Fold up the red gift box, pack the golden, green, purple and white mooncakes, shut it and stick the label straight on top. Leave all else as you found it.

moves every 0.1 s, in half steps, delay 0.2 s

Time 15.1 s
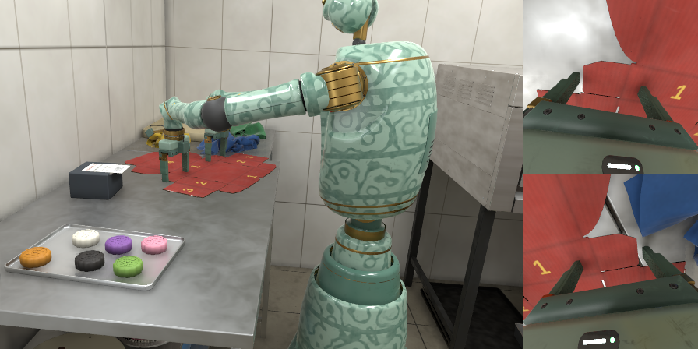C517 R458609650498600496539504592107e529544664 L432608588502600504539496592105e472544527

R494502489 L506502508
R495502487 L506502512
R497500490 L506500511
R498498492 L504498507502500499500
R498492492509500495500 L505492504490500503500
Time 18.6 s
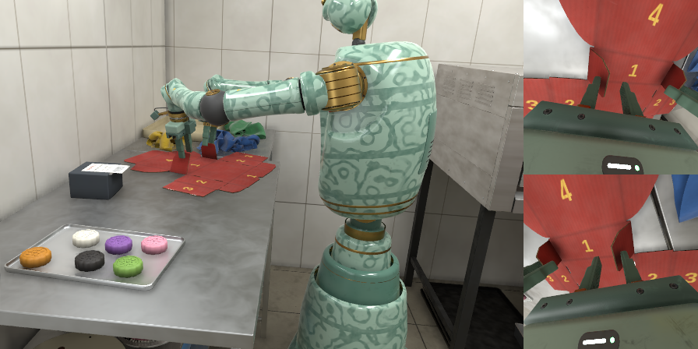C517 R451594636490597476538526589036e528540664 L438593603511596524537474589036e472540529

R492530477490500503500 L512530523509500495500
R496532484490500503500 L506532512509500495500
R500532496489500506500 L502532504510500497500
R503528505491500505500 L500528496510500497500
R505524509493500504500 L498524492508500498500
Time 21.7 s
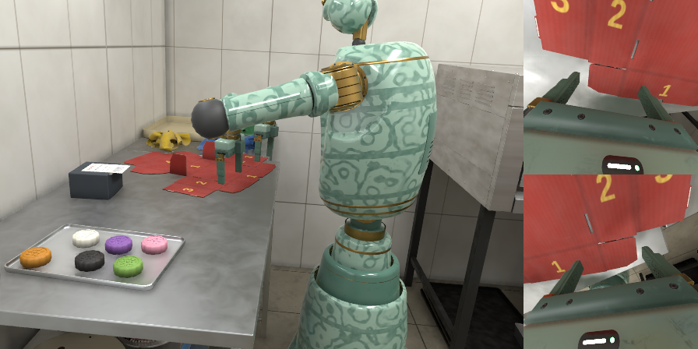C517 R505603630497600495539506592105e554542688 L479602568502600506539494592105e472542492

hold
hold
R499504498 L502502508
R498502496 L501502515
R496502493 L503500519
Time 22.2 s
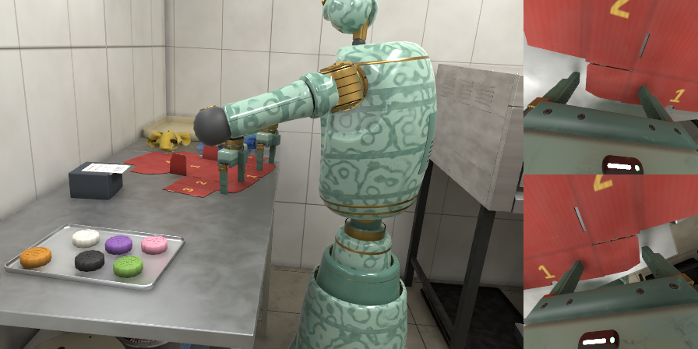C517 R507609630498600496539504592105e554545687 L480608567502600505539495592105e473546492

R497502490 L503500514
R497500490 L502498508
R498498492498498501500 L502496504500500500500
R498492492509498495500 L502490504488500504500
R496484493522500491500 L504484507477502508500
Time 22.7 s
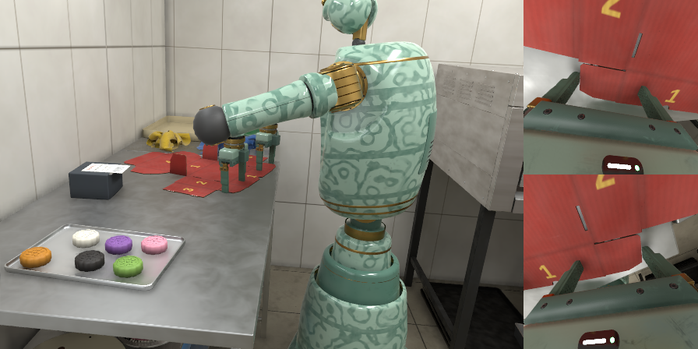C517 R506609629498600496539504592106e553545686 L481608570502600504539495592105e472546496

R494478489528500488500 L505480509470502511500
R494478488528500488500 L506480511471500513500
R496484488519500493500 L505486509482500509500
hold
L503498505
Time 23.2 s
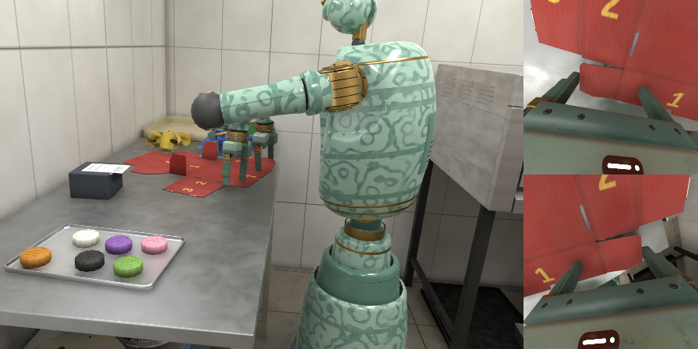C517 R506606628507599515538483591107e540539679 L481605571494599484538517591106e469538510

hold
R500500496496500502500 L502500504
R499502498491500505500 L501502502509500495500
R500504500483500507500 L500504500517500493500e506528456
R498504501480500508500 L499504498520500492500
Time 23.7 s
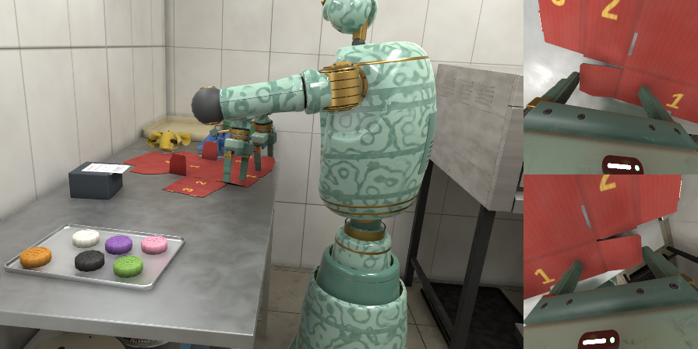C517 R506605628508598519538479590107e538537678 L481604571492598481538521590106e469537512

R499504503478500509500 L500506496522500491500
R504502507476500510500 L498504492524500490500
R506502511474500511500 L496502488526500489500
R505504509476500510500 L497504490524500490500
R501506502476500510500 L501506497522500491500
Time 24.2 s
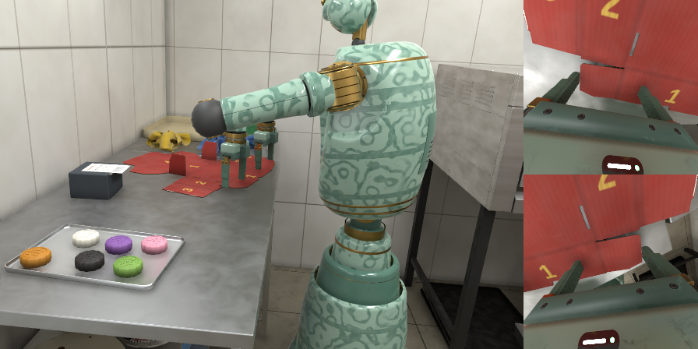C517 R506606629502600505538495592106e549542685 L481605570498600495538505592105e471543500

R496500493476500510500 L503500505525500492500
R496488488474500511500 L504486512527500491500
R496466484483500507500 L507466514517500493500
R492452480492500502489 L508452520507500496489
R488444468e469482492 L514444531
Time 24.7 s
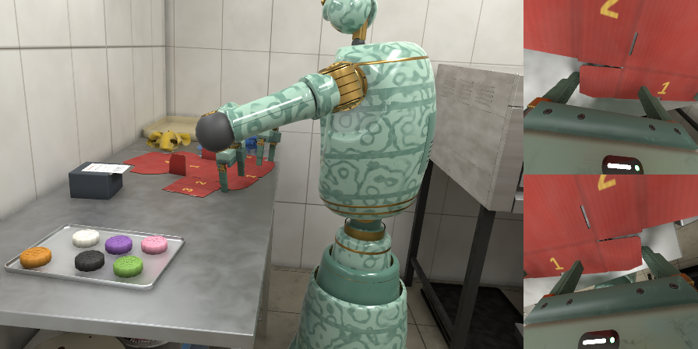C517 R506606629492598481538521590106e561546690 L481605570508598519538479590106e476548487

R484446452496498502471 L521448545504500498473
R482462457 L518462543
R484476461498500501478 L517474536502500499478
R489494465 L515492533
R488506468496500502488 L514506531504500498488
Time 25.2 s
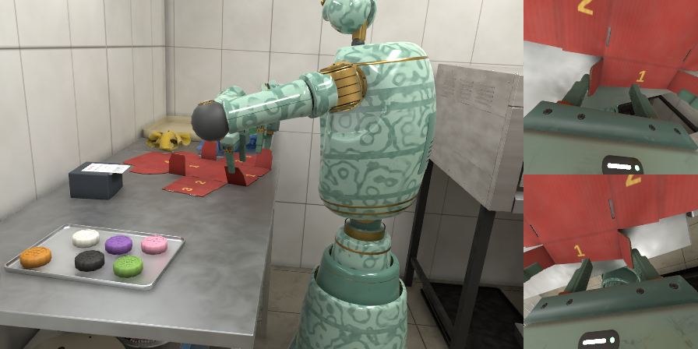C517 R503594622491597478537524590070e555541689 L483593577509597522537476590071e472542493

R487516471493500504500 L513518529507500496500
R490522472491500505500 L512522528509500495500
R491526473491500505500 L511526526510500497500
R492528475490500503500 L512528523510500497500
R494530485488500504500 L507532514512500496500
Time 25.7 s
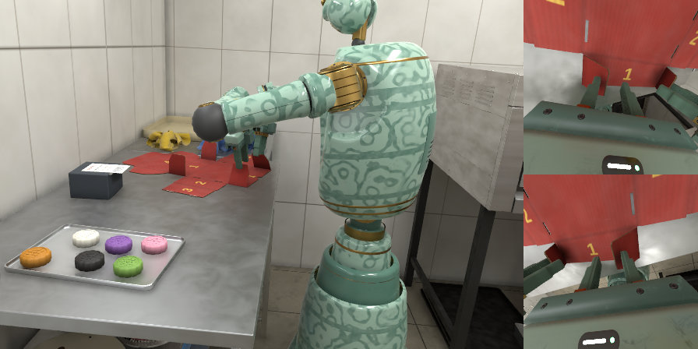C517 R499596614489596474537528589036e550545685 L487595585512596526536472589036e471545499

R499532498489500506500 L501532502512500496500
R503530505491500505500 L499530494510500497500
R505524509493500504500 L498524492508500498500
R505516509 L497516490
R504512507 L498510492
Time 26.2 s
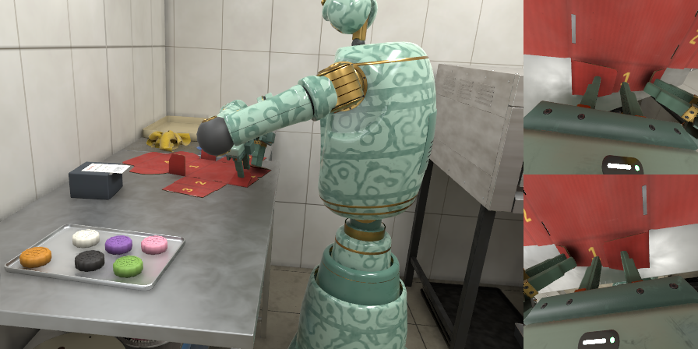C517 R498603611486593466535536586036e553552684 L488602588514593534536463586036e475553497

R505508504500500500500 L499508494
hold
R502508504 L500506496497500499500
hold
hold
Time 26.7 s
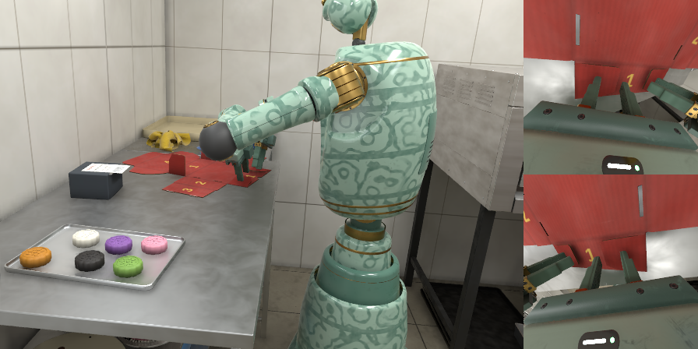C517 R499605612484592463534540585035e556553685 L488604587515592537535460585035e476555494

R504486507 L498486492
R507464514505500497505 L495462487496500500505
R515440533509500495500 L487438466492500502500
R522428554512500494515 L477428447487500505514
R515424564515500494500 L464424444483500507500
R498430566517500493515 L452430455481500507516
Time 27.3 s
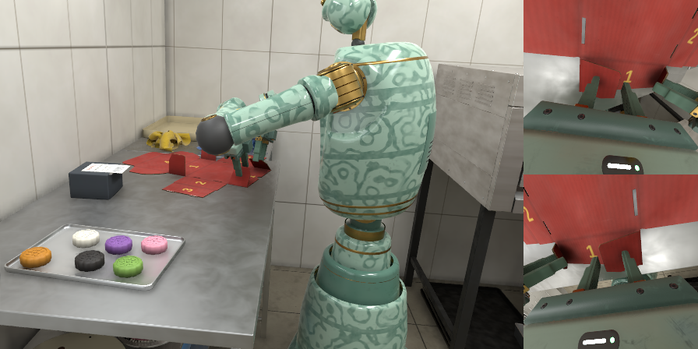C517 R500599615486593466535537586040e556548687 L486598584515593534535463586040e474549492

R477456582520500492500 L427456459480500508500
R464488595519500490510 L407490456480500508509
R462512604519500490500 L399514453481500507500
R465528602519500493503 L404530451483500507503e504508498
R474546597515500494500 L412546449485500506500
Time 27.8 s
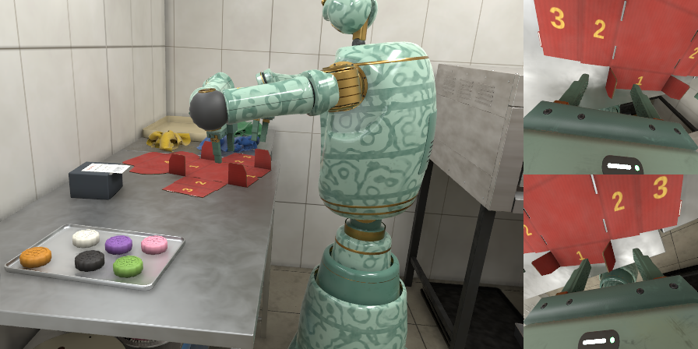C517 R498586635492598481537521590076e558535692 L470585571508598519537479590076e471535488

R482562591513500495500 L423562448488500506500
R489574569510500497500e506542495 L443574460491500505500
R490580546506500499500e504546491 L461582473493500504500
R495570521504500500500 L482570487
R499550507 L495548496
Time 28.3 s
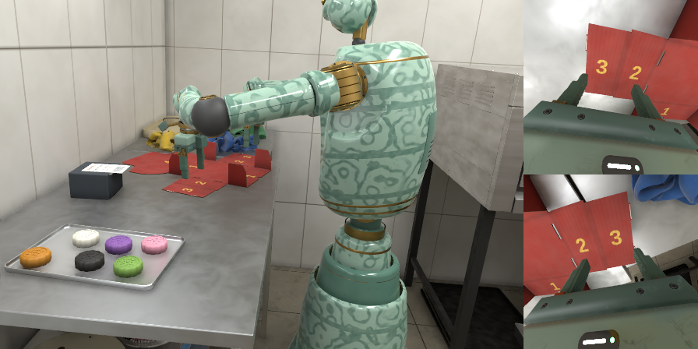C517 R491598659498600492538508592079e559539691 L449598559504600507538492592079e473540487

R502526499 L502524499
L500508500
hold
hold
R493504495 L501504502
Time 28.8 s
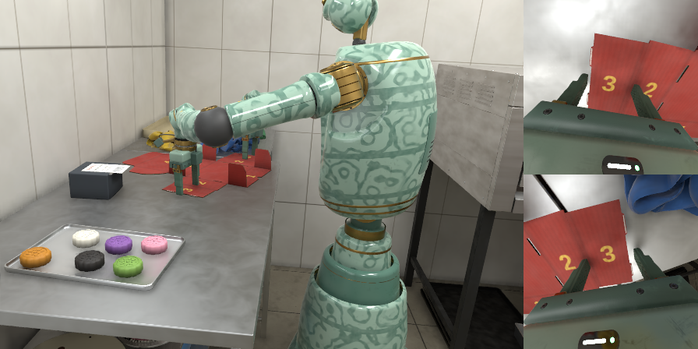C517 R491609662498600495538506592079e559544690 L447608557503600505538494592078e474545488

R486502491498498501500 L502502504
R485502488 L504502507502498499500
R490502489 L506502511
L506500511502500499500
R497498495500498500500 L504498507500502500500
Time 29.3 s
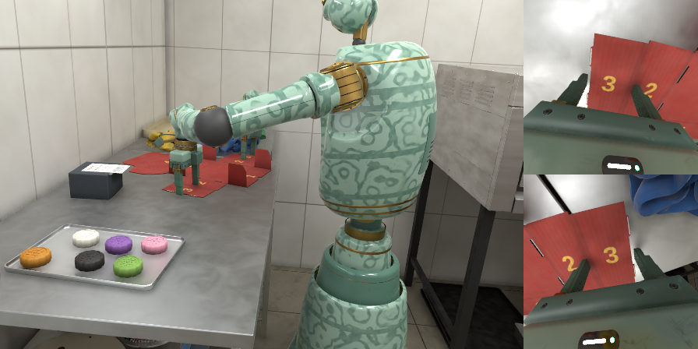C517 R489609661499600495538505592080e557545689 L447608558502600505538495593079e474545489

R497494495512498496500 L502494504487500505500
R496488493525500492500 L503488505473500509500
R498482492534500487500 L505482509466500513500
R497480490536500486500 L506480511464502514500
R495480487536500486500 L506480511464502514500
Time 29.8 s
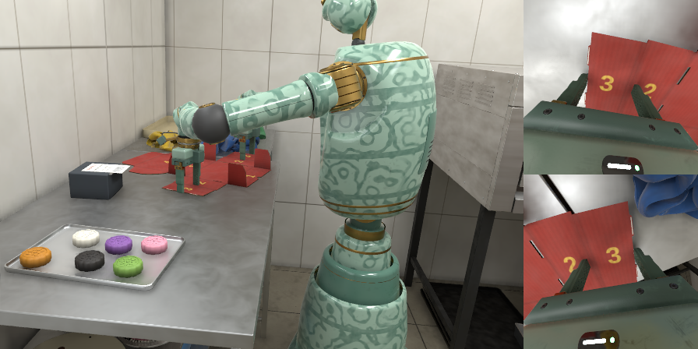C517 R488608660502600505538495593080e553543687 L447607558499600495537505593079e472543493

R494482485536500486500 L506482512464502514500
R495484482534500487500 L508484516466502513500
R495486482529498487500 L509486518471500513500
R495490487519498493500 L507490514482500509500
hold
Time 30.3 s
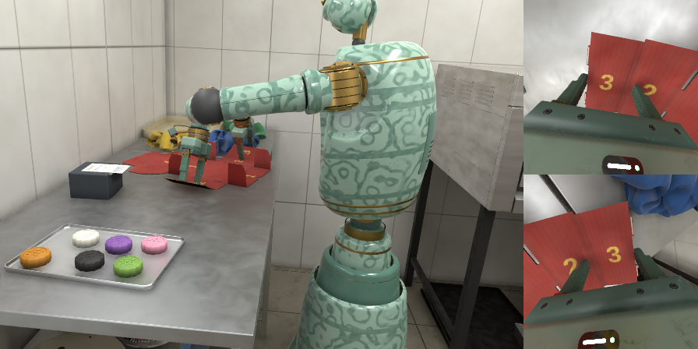C517 R488604658515592537535460585080e538536678 L448603560486592463535540585080e469536511

hold
hold
R499504498483500507500 L501504502516500492500
R499506503468500512500 L499506498531500486500
R500510504461500516500 L500510496539500484500
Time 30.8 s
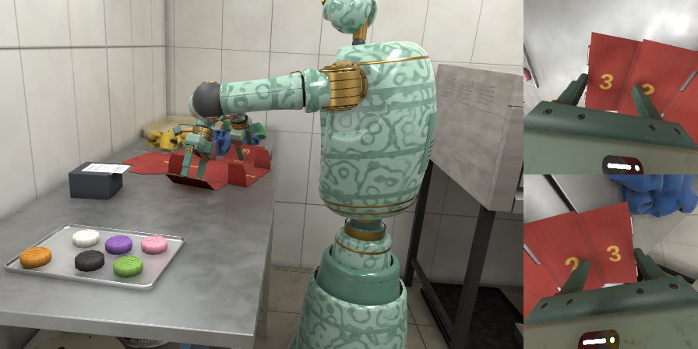C517 R487602657518588545533452581080e534535674 L448601561482588455533548581080e468534517

R502512504461498516500 L500512496540500486500
R504514503461500516500 L500512496539500484500
R504512503461500516500 L500512496539500484500
R505508509463500515500 L500508491537500485500
R507504514466500513500 L497504486534500487500
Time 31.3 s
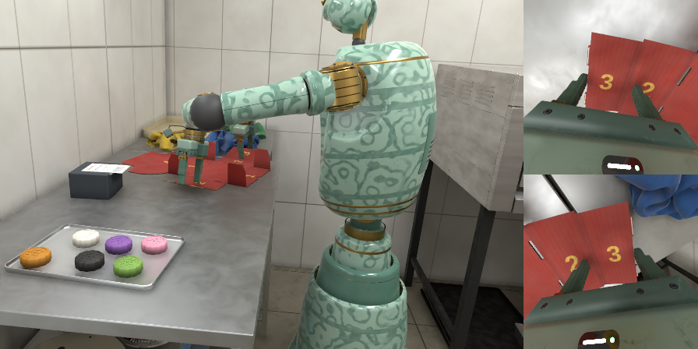C517 R488605660507598516537482591080e547540684 L447604560494598483537518591079e470540499

R506508511476500510500 L496508488525500492500
R501514502483500507500 L500514500518500495500
R498508492481500507500 L505508509519500493500
R495492487476500510500 L506492512524500490500
R496466484471500513500 L506466512530500489500
